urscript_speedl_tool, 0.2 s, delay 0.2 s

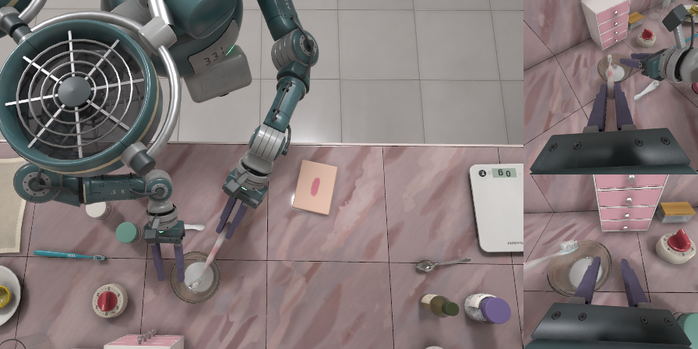R -228 964 -13, 3 57 -82, -99 12 5, 38. L -92 869 84, -40 64 -66, -85 0 52, 13. Camera 1012, -2 97 23, 100 2 0

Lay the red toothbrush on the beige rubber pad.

speedl(in_tool([0.029, -0.010, -0.036, 0.00, 0.00, 0.00]), a=5) # right
rq_move(133) # right
speedl(in_tool([-0.147, -0.136, -0.122, 0.23, 0.35, -0.15]), a=5) # left
rq_move(229) # left
